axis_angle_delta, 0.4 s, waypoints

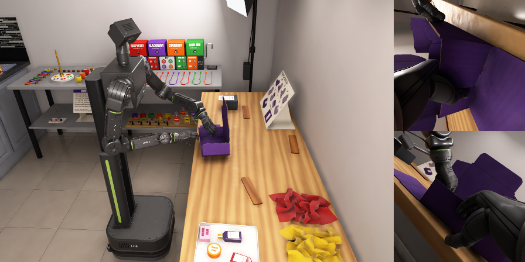R 407 6 42, 58 26 -77, 70 32 64, 49, tips 12 9 105, 18 70 105, 4 70 105, -11 71 102, -23 73 92. L 529 120 33, 65 4 -76, -7 100 0, 0, tips 14 -34 104, 20 -45 105, 4 -43 105, -10 -43 102, -23 -40 91. Base. Camera 567 -1558 1037, -7 86 -51, 100 7 -3

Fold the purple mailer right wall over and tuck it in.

right position: 0.1 -0.1 0.0; gripper: 5.0; thumb: 0.0 0.0 0.0; index: 0.0 0.0 0.0; middle: -0.1 0.2 0.0; ring: 0.0 0.0 0.0; little: 0.0 0.0 0.0
left position: 0.0 0.1 -0.4; rotation: -0.02 0.95 0.32 0.5; thumb: 0.6 -2.7 -1.5; index: -0.3 1.1 -0.5; middle: -0.1 0.6 -0.4; ring: 0.0 0.2 -0.1; little: 0.1 0.3 -0.1
base: 0.0 0.0 0.0
